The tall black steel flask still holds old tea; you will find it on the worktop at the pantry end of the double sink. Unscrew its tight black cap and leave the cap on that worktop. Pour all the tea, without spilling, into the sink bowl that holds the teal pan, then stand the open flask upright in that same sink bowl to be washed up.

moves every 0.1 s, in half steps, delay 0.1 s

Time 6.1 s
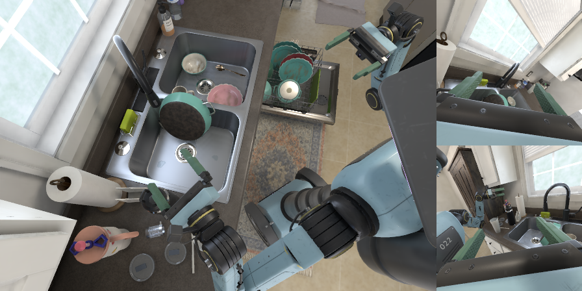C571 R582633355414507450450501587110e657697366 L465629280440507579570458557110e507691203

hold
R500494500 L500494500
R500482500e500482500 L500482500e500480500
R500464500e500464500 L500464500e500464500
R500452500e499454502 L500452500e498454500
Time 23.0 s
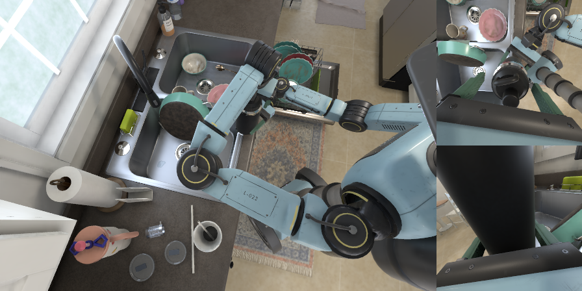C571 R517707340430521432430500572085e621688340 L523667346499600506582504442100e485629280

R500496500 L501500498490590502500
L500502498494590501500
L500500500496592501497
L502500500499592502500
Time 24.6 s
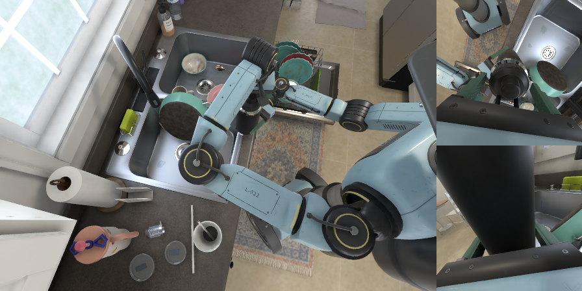C571 R517707340430521432430500572085e621687340 L523669346500600500401500517092e486629282

L500502500500532500460
L502500500500514500460
L502500500500502500460
L500500500500500502490
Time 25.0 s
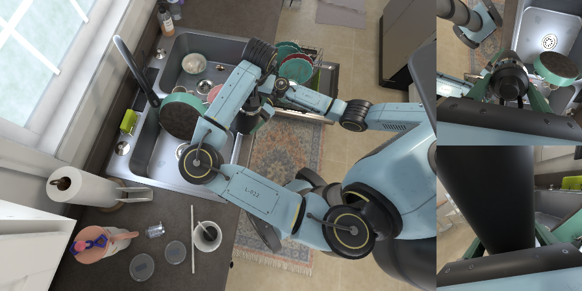C571 R517707340430521432431501572085e621687340 L523669346501600500405500531073e486629282

L500500500500500502490
L500500500500500500490
hold
hold
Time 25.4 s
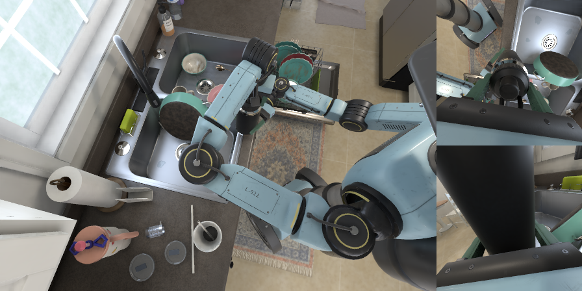C571 R517707340430521432431501572085e621687340 L523669346501600500405500531073e486629282

hold
hold
hold
R500498500500502500500 L500500500500484500500
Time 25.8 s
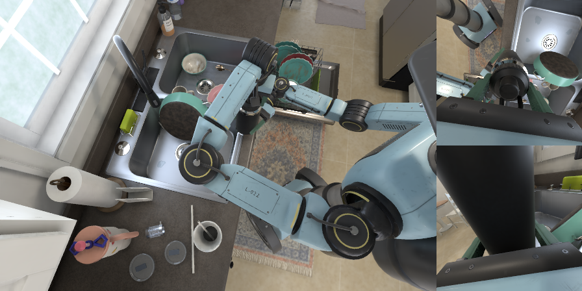C571 R517707340430521432431501572085e621687340 L523669346500600500405500531073e486629282

R500498500500504500500 L500500500500466500500
R497498503502512501500 L498498500500444500500
R495498505502520501490 L498498500500424500500
R498498507500524502490 L498500500500404500500e497492497
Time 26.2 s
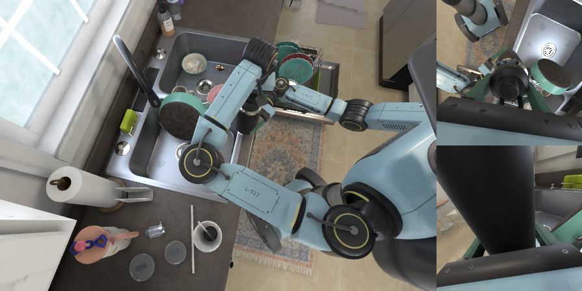C571 R517707340429522433432501573084e622688339 L523669346500600500400500498073e487629282

R498500507501526504490 L500500500501392498500
R497498505501524504500 L500500500501392498500
R499496502501518504500 L502498500501394498500
R498496500499516502500 L502498501501394498500
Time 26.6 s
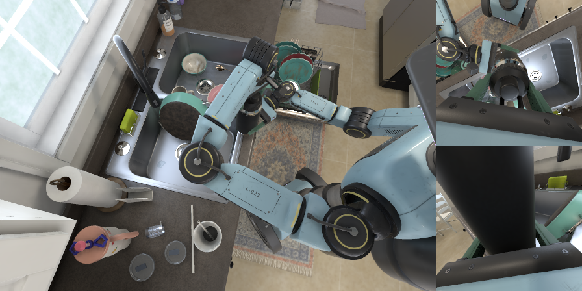C571 R517707341419522446445500584084e628695335 L523669345499600499432498426073e486628282

R498498500499518502500 L502498501503394497500
R498498500500518502500e513516470 L502498501505394497500
R500498500500516502500 L500498502506394499500
R498498499499516502500 L501498504506394499500
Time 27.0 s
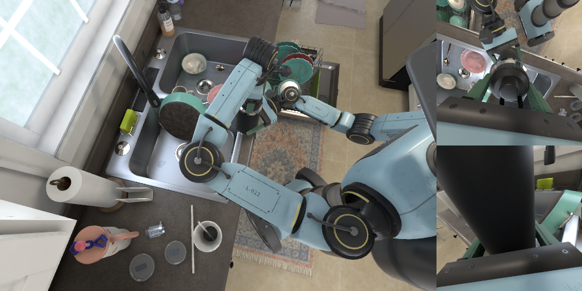C571 R516707342412522458457500590084e631698329 L523669345500600497505497400073e487628283

R498498499499516502500 L499498504506394499500
R500498498499516502500 L499498504508396500500
R500498498500516502500 L499498504509394502500
R499498496500516502500 L499498504509394502500
